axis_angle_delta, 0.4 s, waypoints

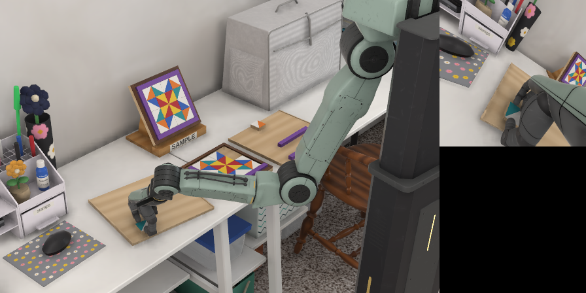R 488 400 16, 0 0 -100, 99 -11 0, 20, tips 22 28 128, 23 82 130, 8 53 88, -14 49 78. Base. Camera -896 1241 1283, 66 -54 -53, -63 -78 1

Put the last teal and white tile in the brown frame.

position: 0.0 -0.1 1.4; gripper: 0.4; thumb: 0.1 0.4 -0.1; index: 0.1 -0.5 -0.1; middle: 0.0 -0.1 -0.7; ring: 0.0 0.0 -0.6
base: 0.0 0.0 0.0
